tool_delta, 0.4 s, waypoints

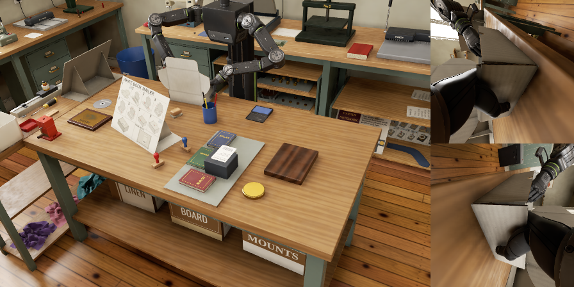R -333 1130 2172, -33 76 -57, 89 4 -46, 5, tips 7 26 103, 17 43 104, 4 44 104, -11 48 101, -23 44 91. L -126 1126 2074, -28 77 -57, 92 5 -38, 12, tips 10 -25 103, 17 -50 105, 4 -49 105, -11 -49 102, -23 -48 92. Base. Camera 1155, -4 58 81, 100 7 0

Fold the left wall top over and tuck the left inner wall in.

R502500504499497500495t499511497i500496498m500496498r500500500l500500500 L502505505500498502488t503481494i500515495m500513495r501506497l500501500 B500500500
